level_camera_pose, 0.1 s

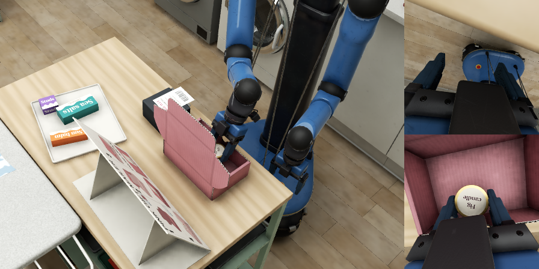R 124 1156 919, -32 91 -28, -66 0 75, 56. L 366 1307 923, 0 100 -1, -78 0 63, 94. Base. Camera 2072, 5 76 65, 100 -7 0
R531789480468591472434500575056 L591827481500600499422500563094 B500500500

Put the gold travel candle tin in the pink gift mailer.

R531794480468590472434500575047
